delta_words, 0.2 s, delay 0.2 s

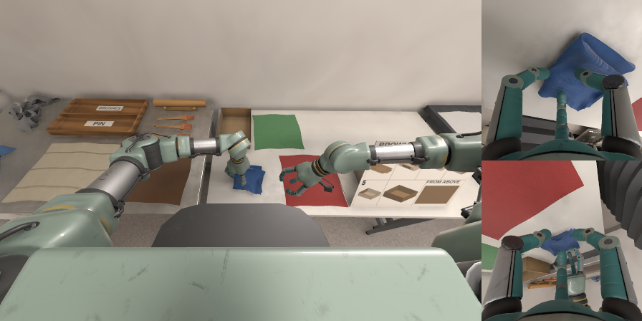R 191 596 273, -42 91 7, -80 -33 -49, 40, tips 0 -28 147, 25 14 147, -24 14 147. L -7 666 344, 3 100 -1, 62 -2 78, 46, tips 0 31 147, 27 -15 147, -27 -16 147. Base. Head 0 57. Camera 1495, 0 84 54, 100 0 0

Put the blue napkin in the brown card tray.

R right 0 open 1i500500500m500500500 L left 1 down 12 tipaway 0 close 1t500500500i500500500m500500500 B500500500
